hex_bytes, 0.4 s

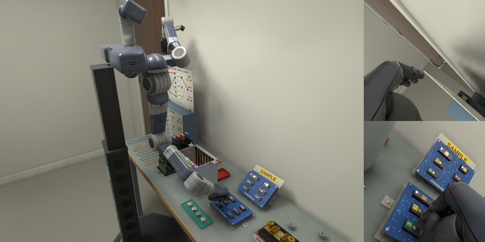R 142 791 867, 15 98 9, 84 -17 51, 0, tips 21 44 80, 17 48 124, 6 44 74, -10 40 67, -22 39 60. L -98 200 1666, 0 100 0, 19 0 -98, 96, tips 15 12 123, 21 -106 124, 4 -106 125, -13 -107 122, -28 -104 102. Base. Camera 846, -2 39 92, 100 5 0

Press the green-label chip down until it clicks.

7F2819756800800800FFF8008008008008008008008008008008008008008008007F17EF803800800800000800800800800800800800800800800800800800800800800800800
